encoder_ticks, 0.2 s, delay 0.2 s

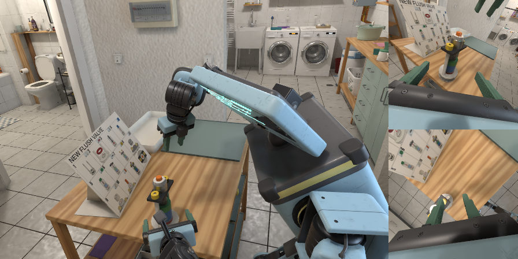R joints 158 21 -92 99 -71 107 128, 462 -102 1106, 21 -26 -94, -79 -62 -1, 45. L joints 126 69 -99 128 -48 18 -45, 464 113 985, 29 -91 -30, -95 -30 2, 110. Torso joints 337. Base. Camera 327 641 1553, 7 -88 -47, -100 -5 -6
3845,2287,999,3178,1244,3268,3507,45,3478,2830,927,3508,1497,2253,1535,110,337,0,0,2048

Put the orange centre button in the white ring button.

3851,2315,1004,3207,1253,3275,3510,45,3478,2830,927,3508,1497,2254,1534,110,337,0,0,2048
